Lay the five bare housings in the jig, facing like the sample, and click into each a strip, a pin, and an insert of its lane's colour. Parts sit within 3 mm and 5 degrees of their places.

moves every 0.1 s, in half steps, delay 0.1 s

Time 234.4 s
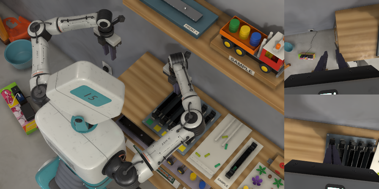C560 R537922500506600503572498431004e544851424 L458902538501600500574499433034e386855537

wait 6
R503500503499504501500
R504500504499506501500
R500500500
R497500497
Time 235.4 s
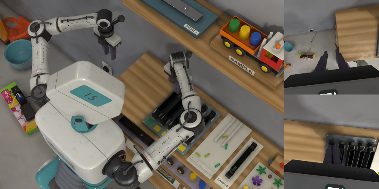C560 R537922500505600502570498429004e544851424 L458902538501600500574499433034e386855537

hold
hold
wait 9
R496500499500492500500
R494500497500484500500
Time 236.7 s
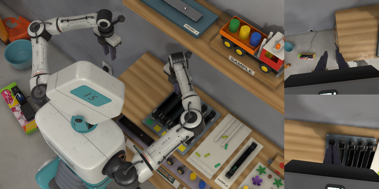C560 R537922500505600502571498430004e544851424 L458902538501600500574499433034e386855537

R500500500500488500500
R503500503
hold
hold
